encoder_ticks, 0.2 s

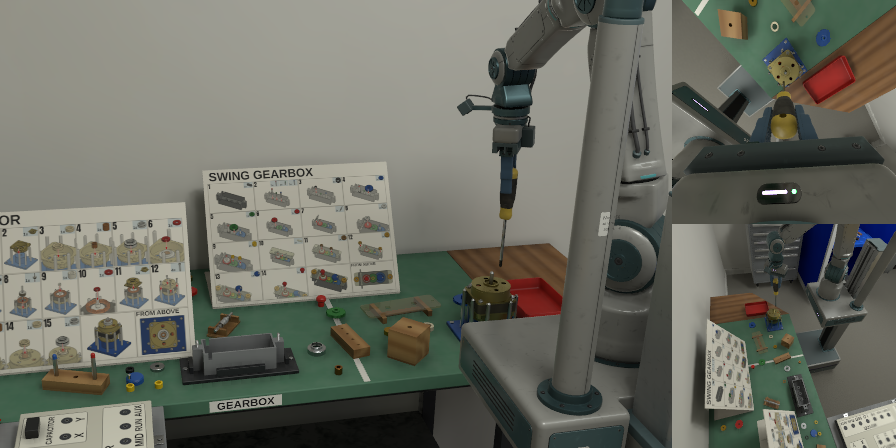R joints -44 8 -40 119 4 58 -56, 435 35 328, -4 -4 -100, 84 -54 -2, 31. Torso joints 598. Base. Camera -1018 715 846, 91 -21 -36, -22 -97 2
1547,2141,1587,3400,2090,2705,1412,31,598,0,0,2048

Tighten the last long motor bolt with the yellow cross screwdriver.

1574,2109,1623,3431,2050,2681,1151,22,598,0,0,2048
